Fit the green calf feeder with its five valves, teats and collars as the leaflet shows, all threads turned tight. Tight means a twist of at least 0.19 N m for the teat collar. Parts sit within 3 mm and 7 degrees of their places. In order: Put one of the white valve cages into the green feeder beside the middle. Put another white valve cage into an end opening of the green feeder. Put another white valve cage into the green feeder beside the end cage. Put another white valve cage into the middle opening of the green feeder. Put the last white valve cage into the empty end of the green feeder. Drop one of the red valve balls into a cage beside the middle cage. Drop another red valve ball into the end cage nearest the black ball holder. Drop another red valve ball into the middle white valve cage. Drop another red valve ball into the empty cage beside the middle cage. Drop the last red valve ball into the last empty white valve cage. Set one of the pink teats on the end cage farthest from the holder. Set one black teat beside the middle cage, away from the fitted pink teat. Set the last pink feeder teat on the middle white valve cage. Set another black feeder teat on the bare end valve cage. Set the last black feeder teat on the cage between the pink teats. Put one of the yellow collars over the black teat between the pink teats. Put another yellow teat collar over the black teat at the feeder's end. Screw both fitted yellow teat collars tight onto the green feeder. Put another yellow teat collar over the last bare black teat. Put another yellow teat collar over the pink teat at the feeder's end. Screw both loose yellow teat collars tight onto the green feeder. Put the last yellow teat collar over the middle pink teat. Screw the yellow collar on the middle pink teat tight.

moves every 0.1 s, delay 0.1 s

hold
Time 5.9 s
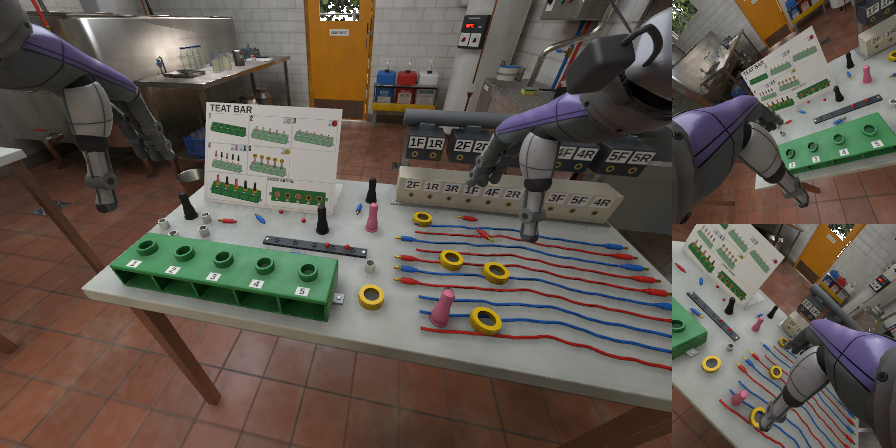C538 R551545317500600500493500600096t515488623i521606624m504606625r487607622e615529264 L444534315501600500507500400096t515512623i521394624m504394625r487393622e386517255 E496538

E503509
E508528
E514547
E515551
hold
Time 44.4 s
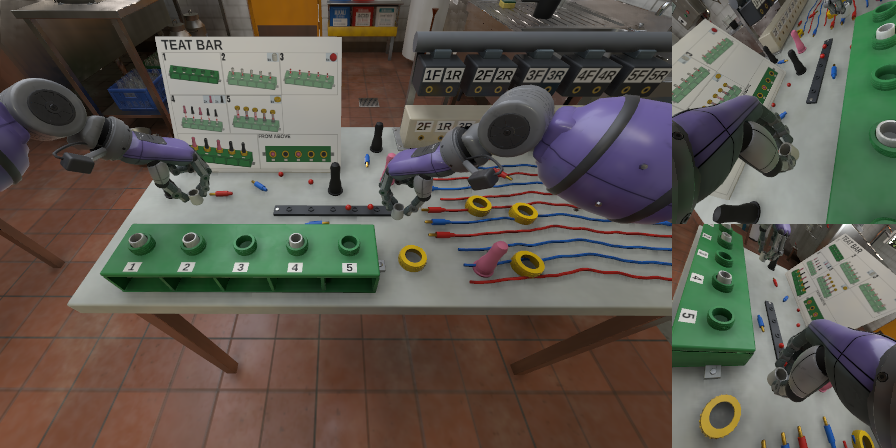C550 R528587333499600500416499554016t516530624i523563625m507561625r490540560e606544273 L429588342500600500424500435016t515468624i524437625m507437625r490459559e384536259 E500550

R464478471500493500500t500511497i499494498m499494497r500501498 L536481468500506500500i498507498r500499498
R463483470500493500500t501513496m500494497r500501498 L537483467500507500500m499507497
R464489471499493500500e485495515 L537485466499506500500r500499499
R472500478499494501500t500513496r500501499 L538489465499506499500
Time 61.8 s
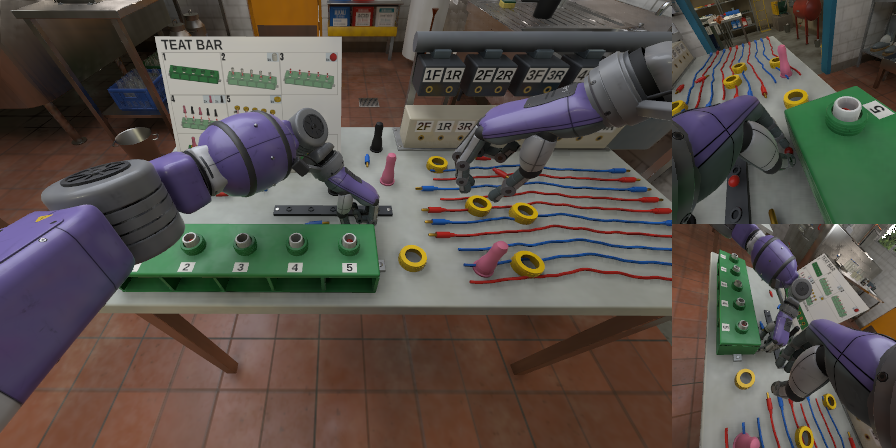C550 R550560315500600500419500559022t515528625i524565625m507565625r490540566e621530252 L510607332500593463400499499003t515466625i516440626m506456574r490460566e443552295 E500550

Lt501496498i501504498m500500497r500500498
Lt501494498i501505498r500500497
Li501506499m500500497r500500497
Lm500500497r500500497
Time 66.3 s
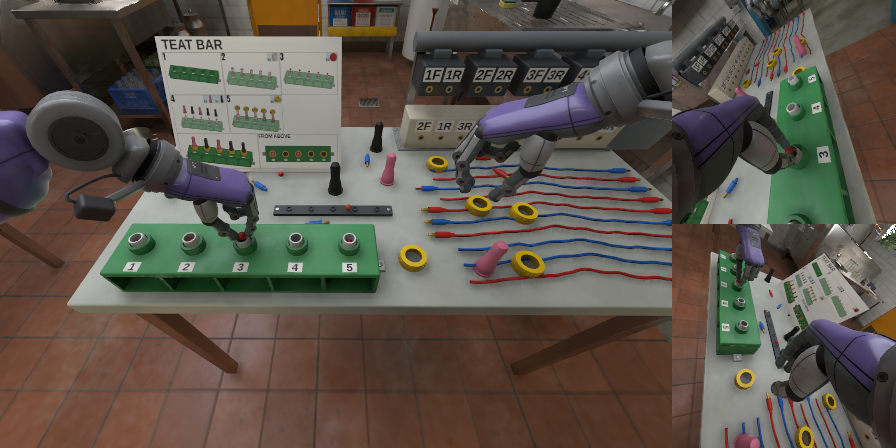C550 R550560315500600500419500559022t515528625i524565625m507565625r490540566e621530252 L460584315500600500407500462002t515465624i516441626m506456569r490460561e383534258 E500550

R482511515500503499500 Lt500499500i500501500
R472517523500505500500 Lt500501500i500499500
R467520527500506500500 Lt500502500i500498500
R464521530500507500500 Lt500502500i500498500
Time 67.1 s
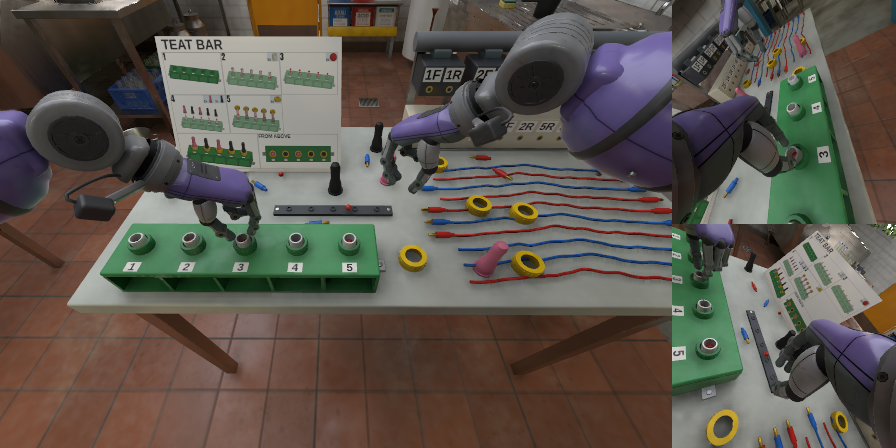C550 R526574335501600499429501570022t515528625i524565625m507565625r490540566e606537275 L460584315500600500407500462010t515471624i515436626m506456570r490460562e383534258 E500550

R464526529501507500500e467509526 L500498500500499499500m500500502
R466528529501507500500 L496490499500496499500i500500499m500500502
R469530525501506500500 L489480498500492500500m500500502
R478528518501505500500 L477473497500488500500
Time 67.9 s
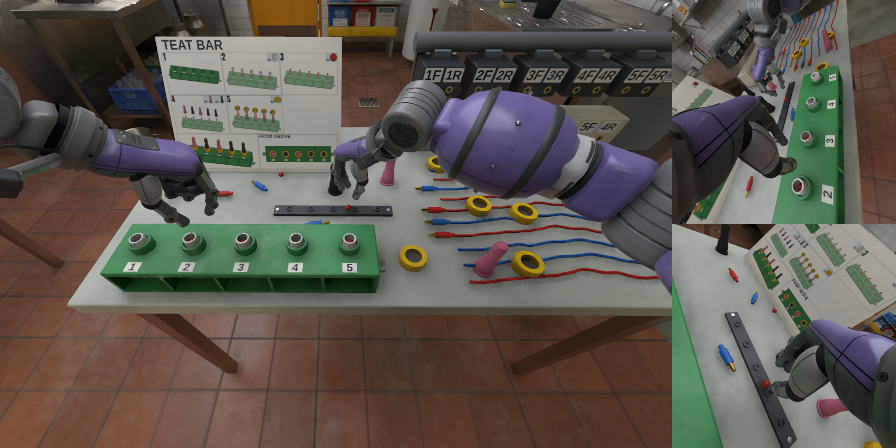C550 R507593350500600500439500579022t515528625i524565625m507565625r490540566e584547289 L445570313500600501419501441011t515472624i515435625m506456574r490460566e378529246 E500550

L457477494499484500500
L466482495499488500500
L475487497500491501500
L487493498500495501500
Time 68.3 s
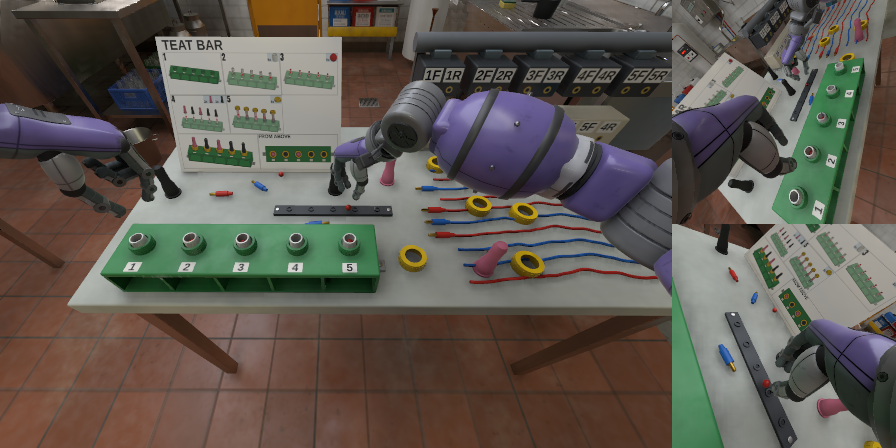C550 R507593350501600500439501579022t515528625i524565625m507565625r490540566e584547289 L429561310501600501433501426011t515472624i515435625m506456574r490460566e375527232 E500550

hold
L500500500
hold
R500501500
R500510500
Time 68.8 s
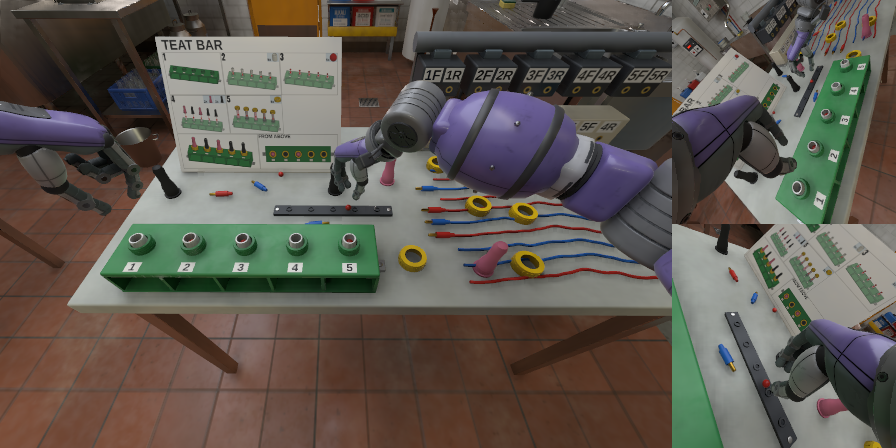C550 R507593350501600500439501579022t515528625i524565625m507565625r490540566e584547289 L427560310500600500435500424011t515472624i515435625m506456574r490460566e374526230 E500550

R500519500
R500524500500500501500
R500522500
R500518500
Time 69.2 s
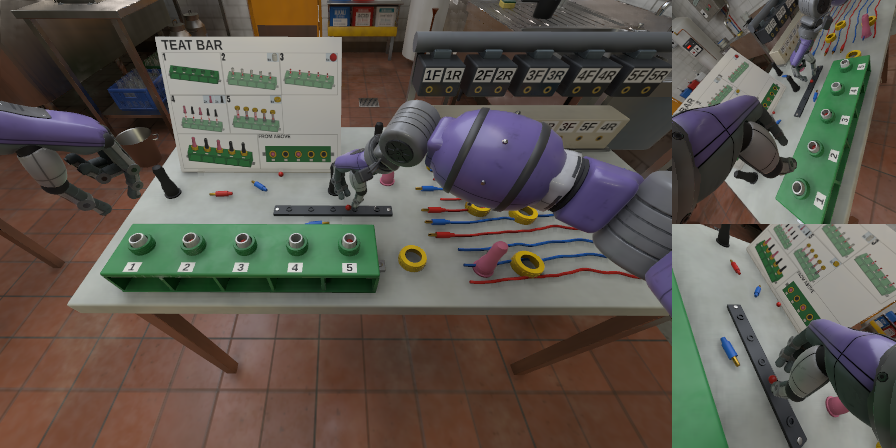C550 R507600350500600500439500579022t515528625i524565625m507565625r490540566e584550289 L427560310500600500435500424011t515472624i515435625m506456574r490460566e374526230 E500550

R499514500
R500508500
hold
hold
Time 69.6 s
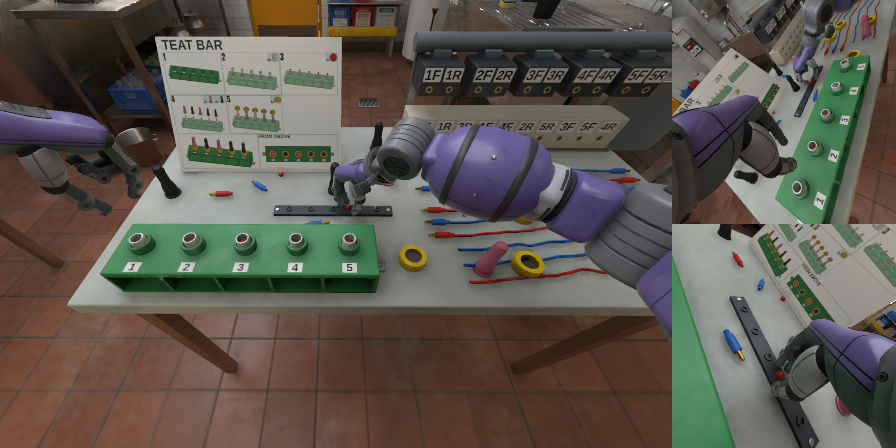C550 R507605350500600500439500579022t515528625i524565625m507565625r490540566e583553288 L427560310500600500435500424011t515472624i515435625m506456574r490460566e374526230 E500550

R500500500
Rt500504500i500498500m500497500
Rt500506500i500495500m500495500
Rt500506500m500495500
Rt500505500i500495500m500494500
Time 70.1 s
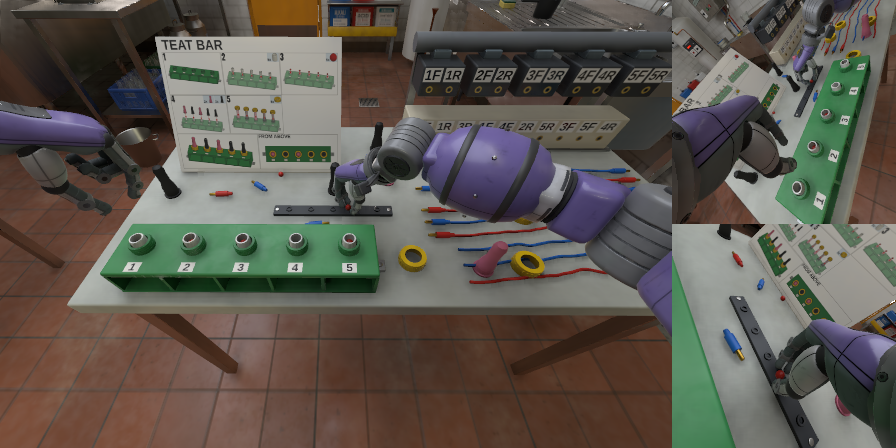C550 R507605350500600500439500579014t515533625i524562625m507562626r490540566e583553288 L427560310500600500435500424011t515472624i515435625m506456574r490460566e374526230 E500550

Rt500505500i500495500m500494500
Rt500506500i500495500m500494500
Rt500503499i499499500m500499499
Rt500508497i499498499m499498498r500500498
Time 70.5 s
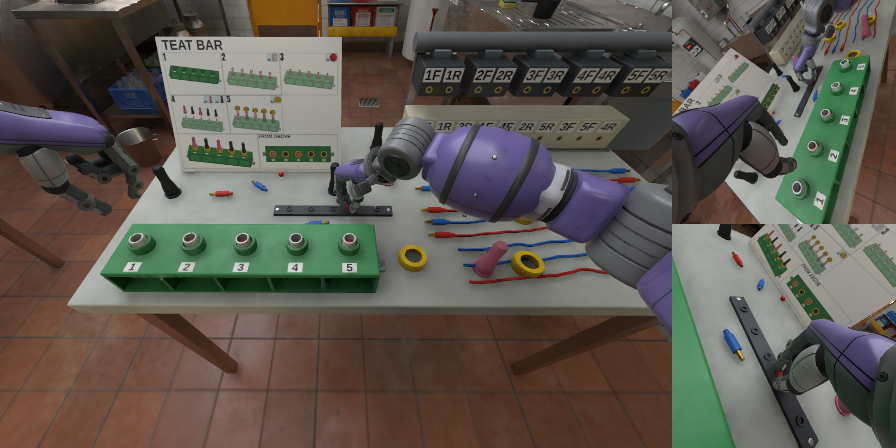C550 R507605350500600500439500579007t515535626i524558626m507556626r490540566e583553288 L427560310500600500435500424011t515472624i515435625m506456574r490460566e374526230 E500550

Rr500500497
Rt500508498i499495499m500496499r500500497
Ri499494498r500500497
hold
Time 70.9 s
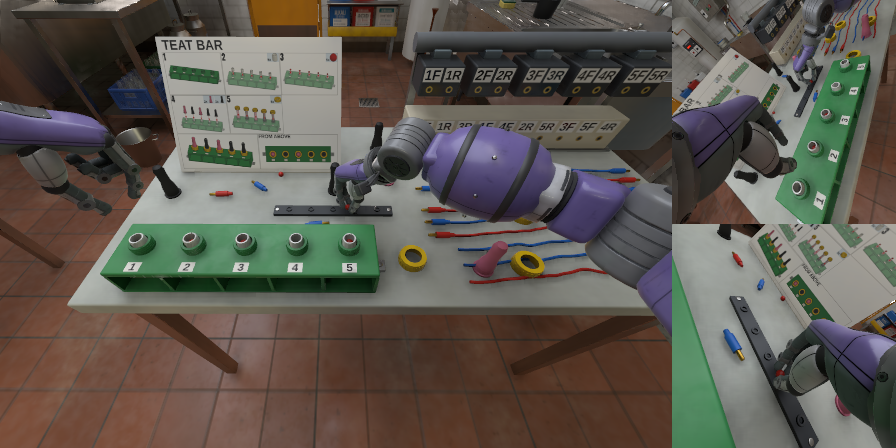C550 R507605350500600500439500579006t515536625i524558626m506556626r490540563e583553288 L427560310500600500435500424011t515472624i515435625m506456574r490460566e374526230 E500550

R500499500r500501498
R498489497500496500500
R495477493500491500500e504485503
R488467483500487500500i499496499r500501498
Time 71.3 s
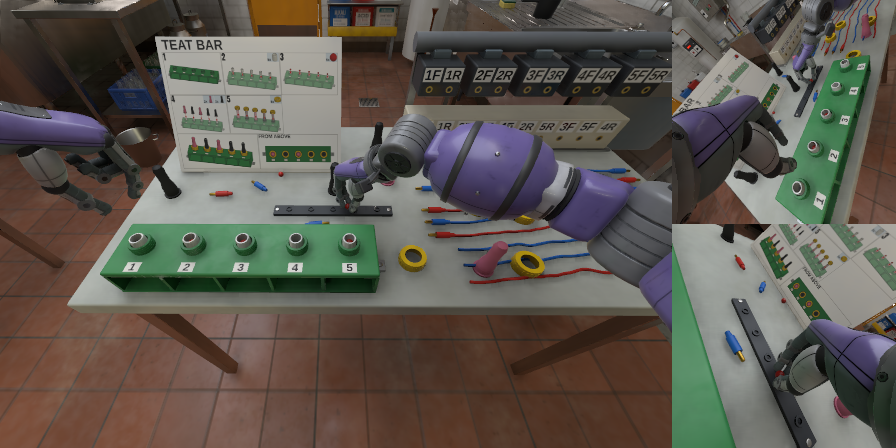C550 R506602350500600500436500577006t515536625i524558626m507556626r490541560e583552288 L427560310500600500435500424011t515472624i515435625m506456574r490460566e374526230 E500550

R481464472500484500500
R476466465500482500500
R475468463500482500500
R474469462500481500500
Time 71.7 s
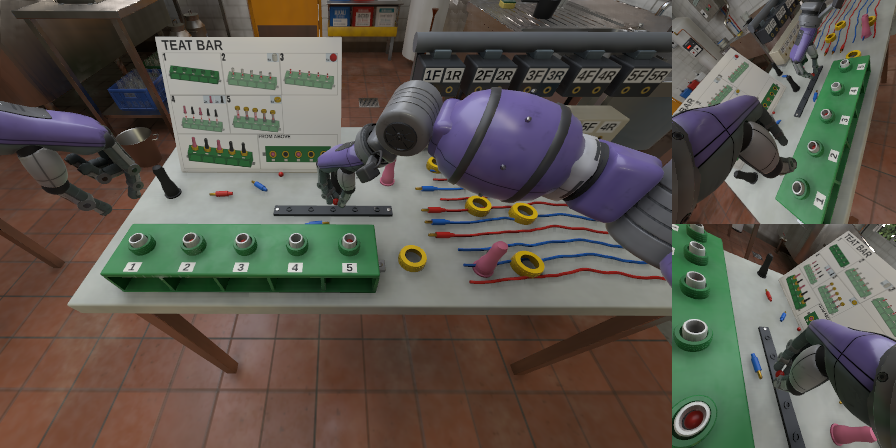C550 R499589338500600501421500561006t515536625i524558626m507556626r490542559e585546289 L427560310500600500435500424011t515472624i515435625m506456574r490460566e374526230 E500550

R473471461499481500500
R472474460499482500500e489487508
R474480462499483500500e488489508
R479493469500486500500
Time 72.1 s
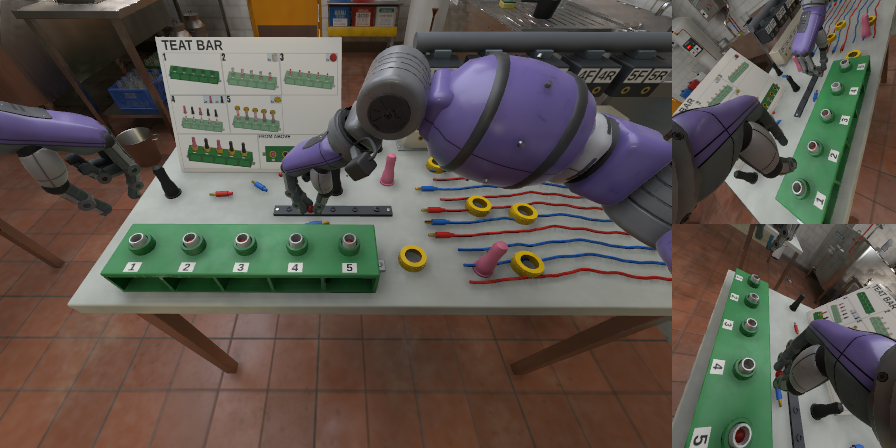C550 R488577322500600501408500539006t515536625i524558626m507556626r490542559e582541292 L427560310500600500435500424011t515472624i515435625m506456574r490460566e374526230 E500550

R486504479500489500500
R493507490t502508497
R498503497499498500500
hold
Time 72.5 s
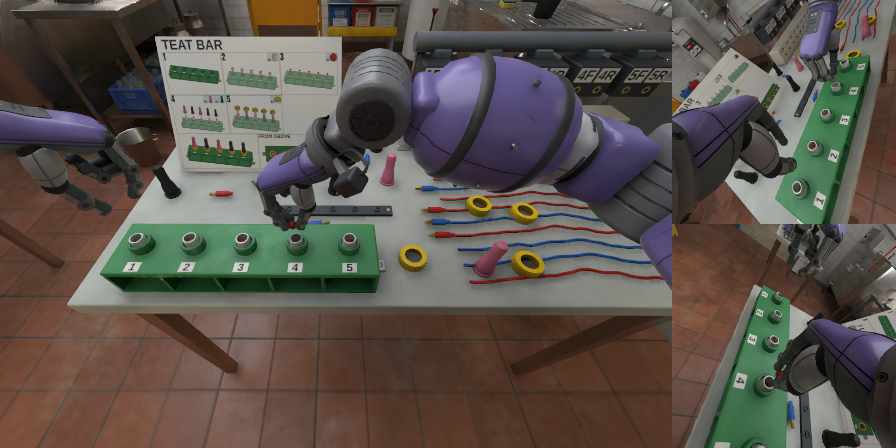C550 R483577314500600501403500526006t515536625i524558626m507556626r490542559e578541293 L427560310500600500435500424011t515472624i515435625m506456574r490460566e374526230 E500550

hold
R501508501
R501516501500500501500
R501518500
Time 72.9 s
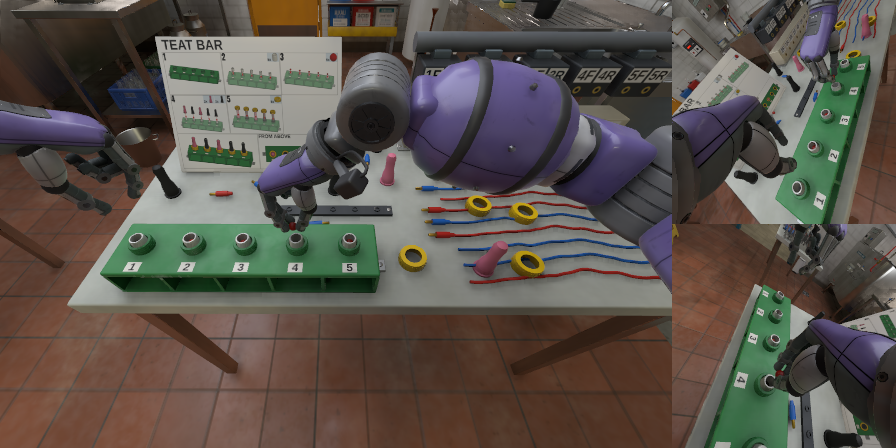C550 R483579315500600500403500526006t516536624i524558626m507556626r490542559e578541293 L427560310500600500435500424011t515472624i515435625m506456574r490460566e374526230 E500550

R500514500
R500508500
hold
hold
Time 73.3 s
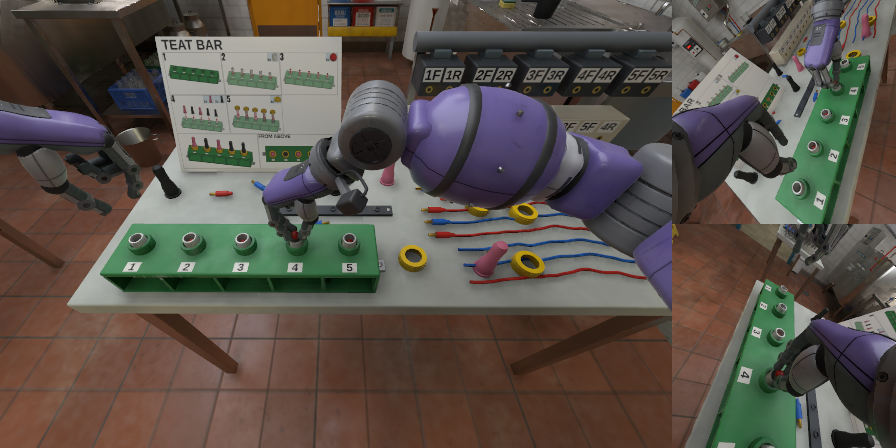C550 R483584315499600500403499526006t516536624i524558626m507556626r490542559e579545292 L427560310500600500435500424011t515472624i515435625m506456574r490460566e374526230 E500550

Rt500506499i499496499m500498499 L501505510500507500500
Rt500502500i500499500m500499500 L501511522500514499500
Rt500499500i500501500m500501500 L501518534499522499500
Rm500502500 L501522541499527500500e513504551
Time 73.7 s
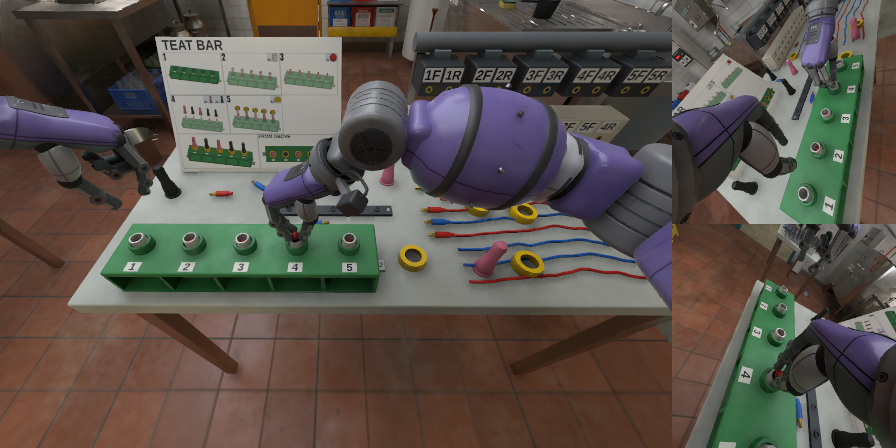C550 R483584315499600500403499526007t516535625i524558626m507556626r490542559e579545292 L427563316500600500426501433011t515472624i515435625m506456574r490460566e375527234 E500550

Rt500499500i500502500m500503500 L502524544500530500500
R500500500t500498500i500503500m500503500 L502525545501531500500
Rt500495500i500506500m500507500r500500501 L502529540501530500500
Rt500490500i500509500m500513500r500499504 L501532536501529501500
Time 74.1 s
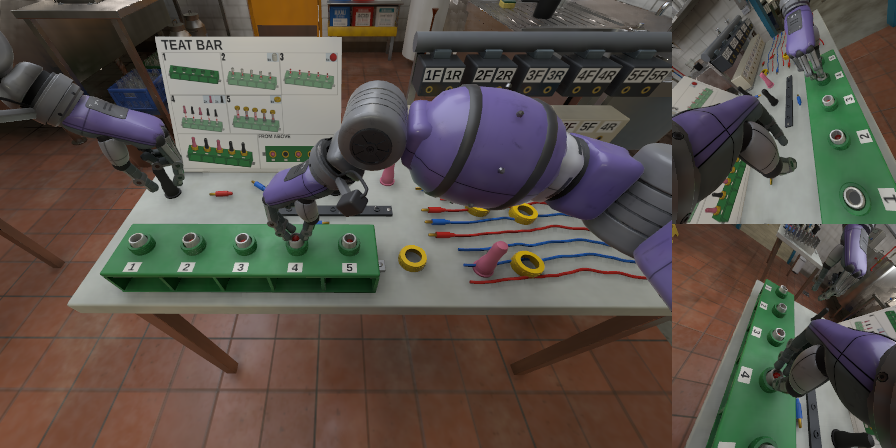C550 R483584315499600500403499526012t515533625i524561626m507559625r490542559e579545292 L428573333501600499405501469011t515472624i515435625m506456574r490460566e382530256 E500550

Ri500508500r500499505 L501530525501524501500
R500498500i500505499m500506500r500499505 L500524514501517500500
R500491499t500498499 L499513505501509500500
R500483499r500499502 L499504501
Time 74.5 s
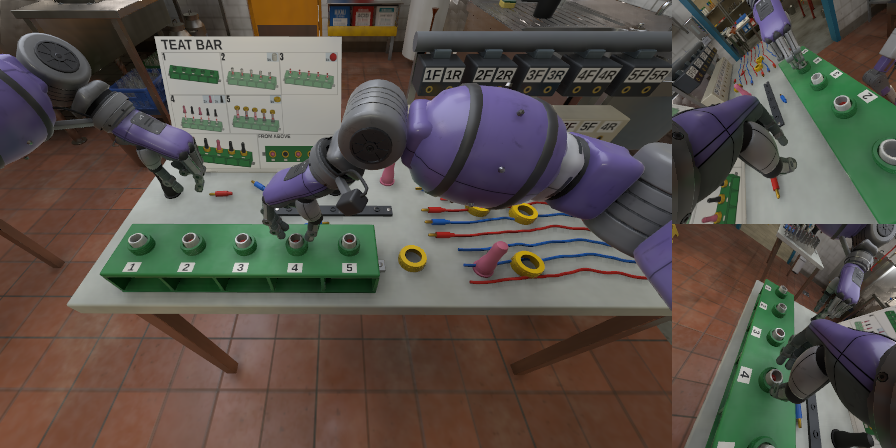C550 R483584315499600500403499526031t515524625i524570625m507571625r490541564e579545292 L428584342501600500400501499011t515472624i515435625m506456574r490460566e394536273 E500550

R500475500
R500470500r500500501
R500473500
R500480500
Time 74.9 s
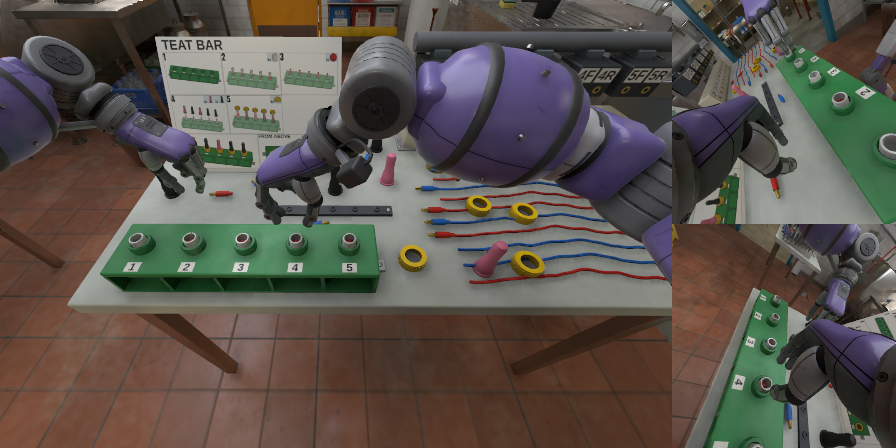C550 R483573314499600500403499526032t515524624i524571625m507571625r490540566e578540293 L428585342501600500400501500011t515472624i515435625m506456574r490460566e395536274 E500550

R500489501
Re499494501
R500500500
hold
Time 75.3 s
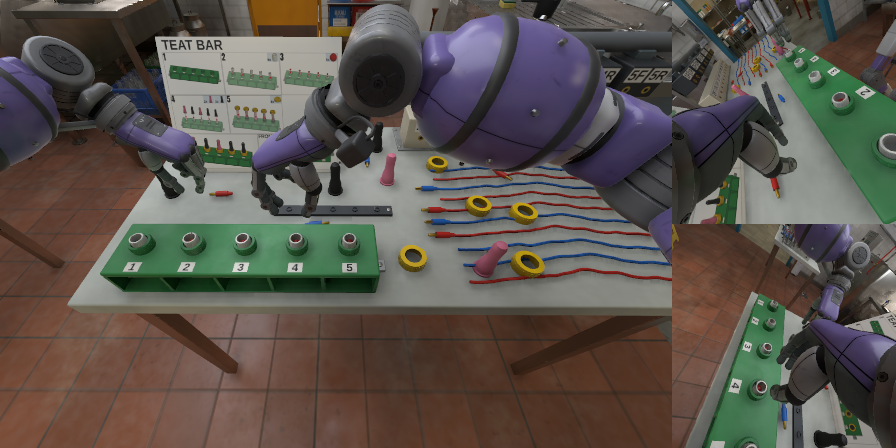C550 R483569315499600500403499526032t515524624i524571625m507571625r490540566e578537294 L428585342501600500400501500011t515472624i515435625m506456574r490460566e395536274 E500550

hold
hold
B501498500
B506493500
B513487500
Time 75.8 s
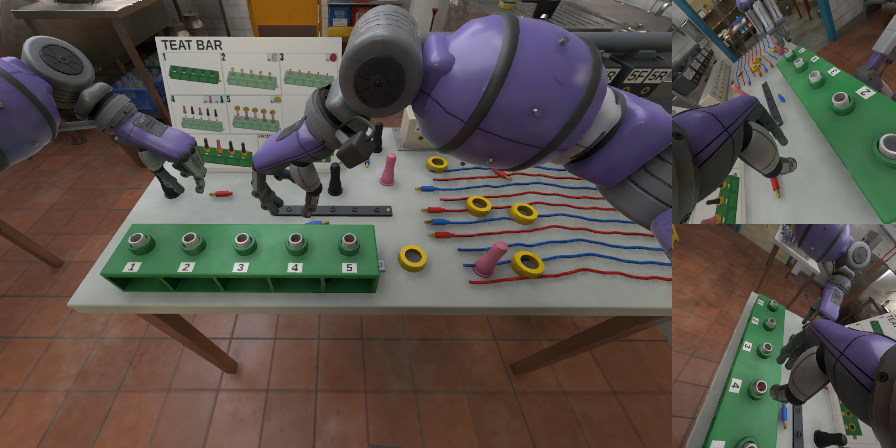C550 R483569315500600500403500526032t515524624i524571625m507571625r490540566e578537294 L428585342501600500400501500011t515472624i515435625m506456574r490460566e395536274 E500550

B520480500
B526474500
B530469500
B533466500
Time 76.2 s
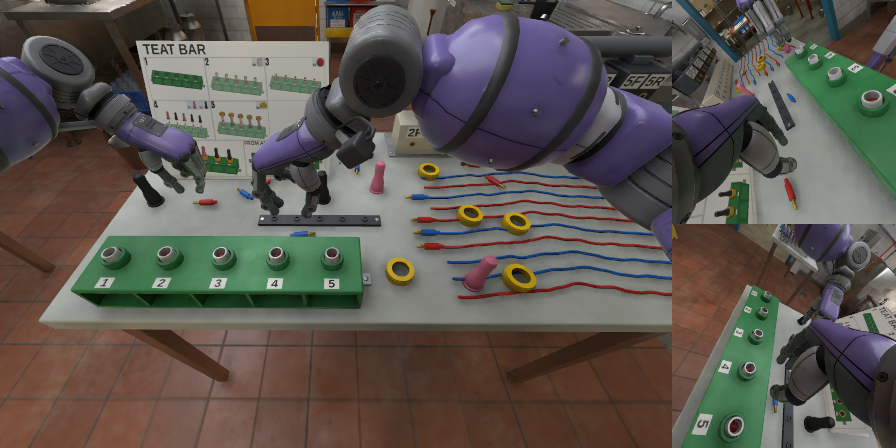C550 R483569315500600500403500526032t515524624i524571625m507571625r490540566e577537293 L428585342501600500400501500011t515472624i515435625m506456574r490460566e393536272 E500550

B535464500
B535464501
B533466501
B531468500
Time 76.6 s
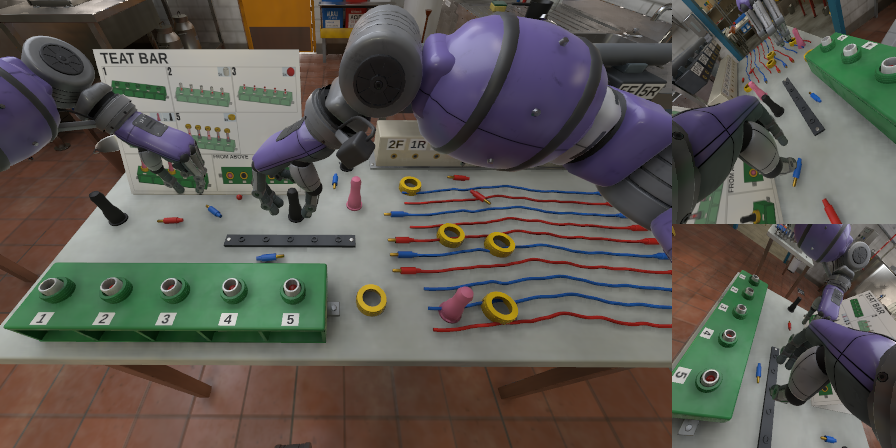C550 R483569314499600500403499526032t515524624i524571625m507571625r490540566e576537292 L428585342501600500400501500011t515472624i515435625m506456574r490460566e393536272 E500550

B526473500
B521478500
B514486500
L499500499500500500500 B507493500
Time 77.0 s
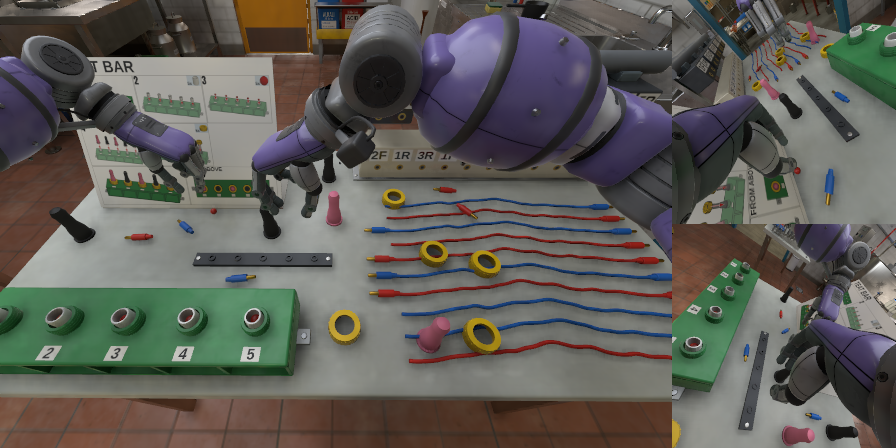C550 R483569314499600500403499526032t515524624i524571625m507571625r490540566e577537293 L428585342500600500400500500011t515472624i515435625m506456574r490460566e393536273 E500550

hold
L499500499
hold
hold
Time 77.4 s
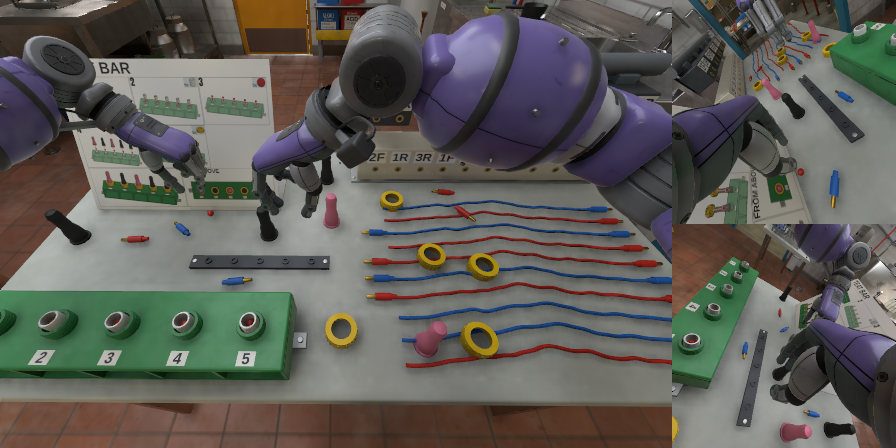C550 R483569315499600500403499526032t515524624i524571625m507571625r490540566e578537294 L428585342500600500400500500011t515472624i515435625m506456574r490460566e395536274 E500550

hold
L500512500505500500500t500501500i500499500
L501524499511500500500
L500530498514499500500
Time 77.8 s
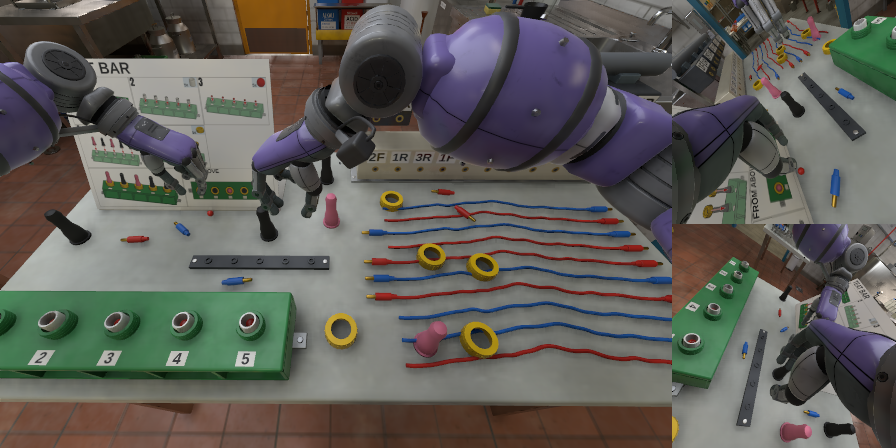C550 R483569314499600500403499526032t515524624i524571625m507571625r490540566e578537294 L428588342500600504400500500012t515472624i515434625m506456574r490460566e394537273 E500550

L500526498514499500500
L501517498514500500500
L501508499513500500500
L500505498513499500500
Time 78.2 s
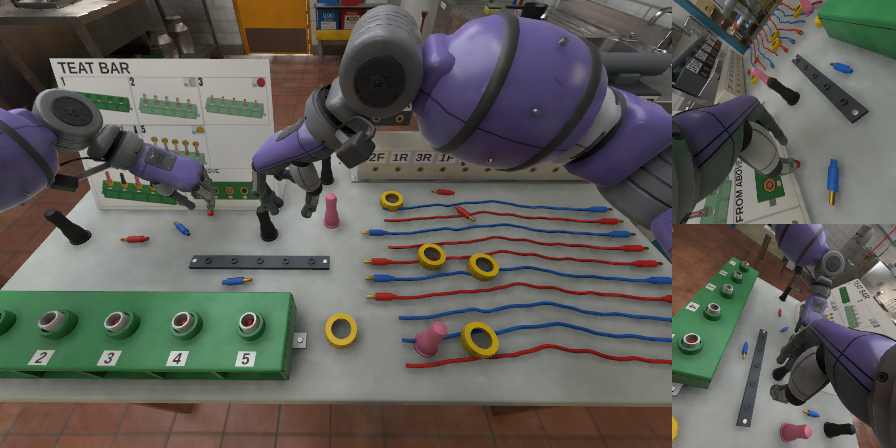C550 R483569314499600500403499526032t515524624i524571625m507571625r490540566e578537294 L429596342499597524400500500013t515473624i515434625m506456574r490460566e388541265 E500550

L499505498513499500500
L500502499508500499500
hold
L500500500501500500500
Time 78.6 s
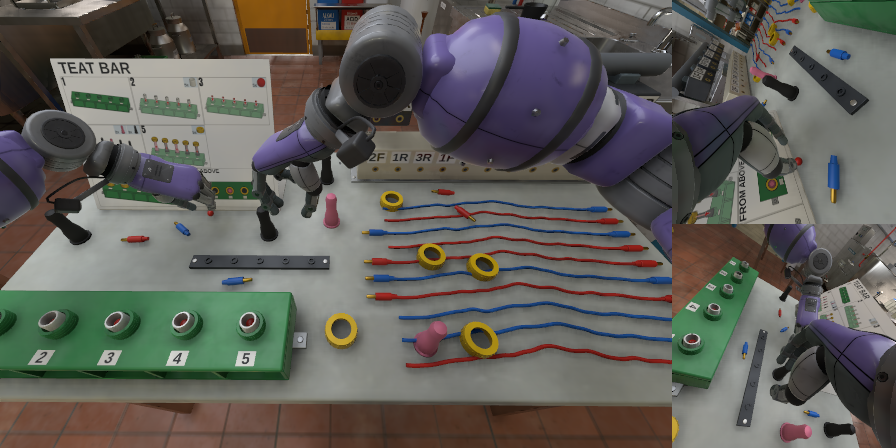C550 R483569315499600500403499526032t515524624i524571625m507571625r490540566e578537294 L429598342500593537400500499013t515473624i515434625m506456574r490460566e384542258 E500550

hold
L500500499500500500500
hold
hold
L500507504
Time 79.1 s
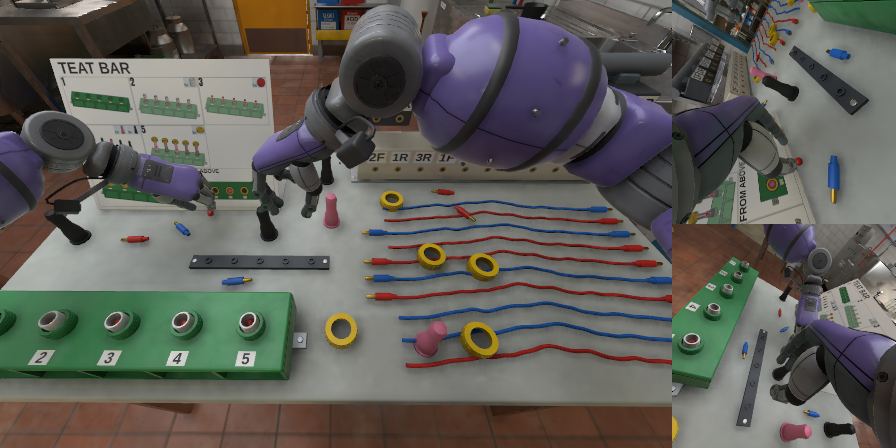C550 R483569315499600500403499526032t515524624i524571625m507571625r490540566e578537294 L429598342499593538400500499013t515473624i515434625m506456574r490460566e384542258 E500550

L499514507
L500518509e507505510
L499517509
L500514507500500500500
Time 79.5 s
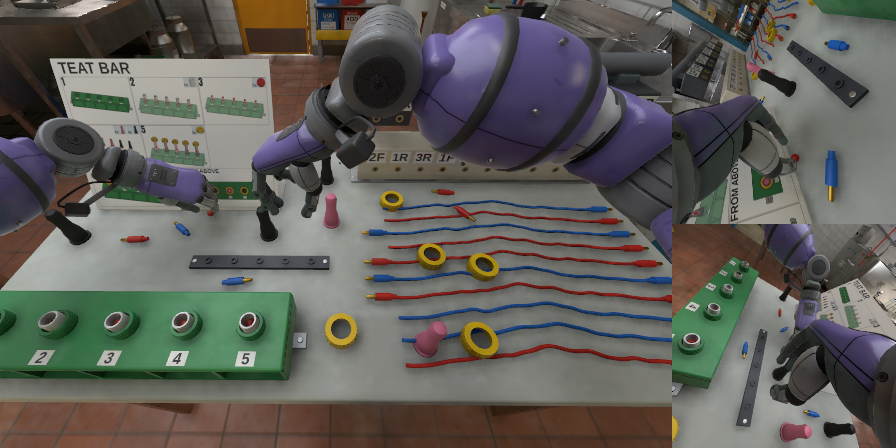C550 R483569315499600500403499526032t515524624i524571625m507571625r490540566e578537294 L429602344500593537400500499013t515473624i515434625m506456574r490460566e386544260 E500550

L500512504
L500507503
hold
hold
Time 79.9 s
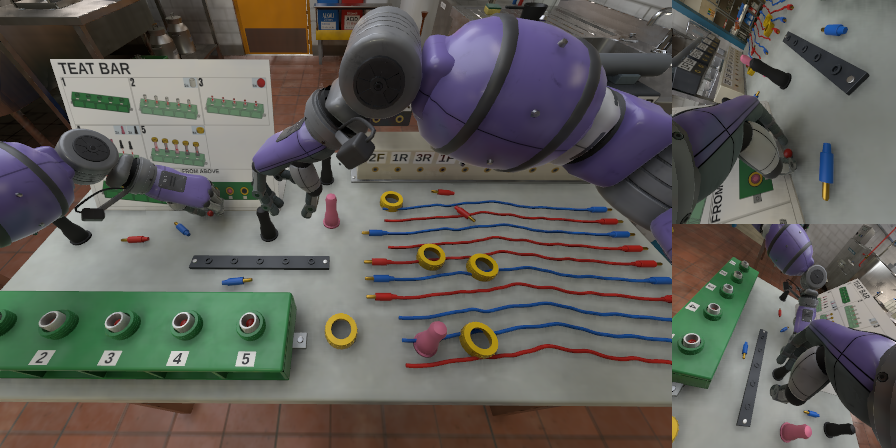C550 R483570315499600500403499526032t515524624i524571625m507571625r490540566e578537294 L428607347500593537400500499013t515472624i515434625m506456574r490460566e388546263 E500550

hold
Lt500495500i500503500
hold
Lt500495500i500503500
Lt500495500i500504500
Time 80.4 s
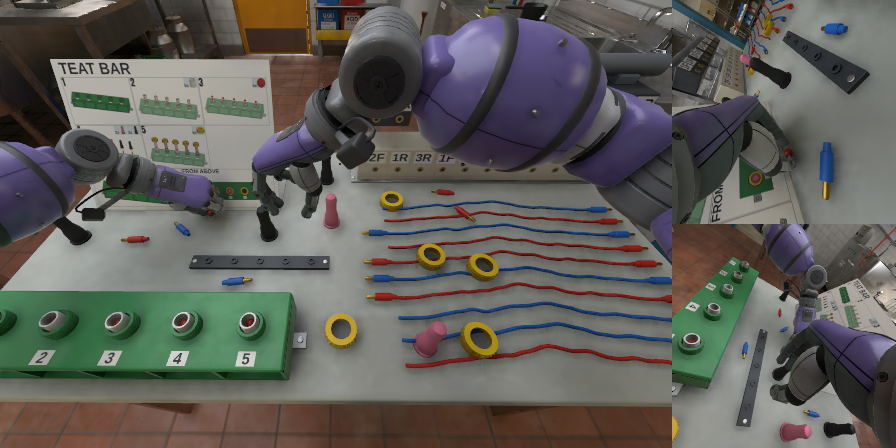C550 R483570315499600500403499526032t515524624i524571625m507571625r490540566e578537294 L428607347500593537400500499008t515469624i515436625m506456574r490460566e388546263 E500550

Lt500495500
Lt500495500i500504500
Lt501499500i500501500
Lt501496499i501504499m500500499r500500499
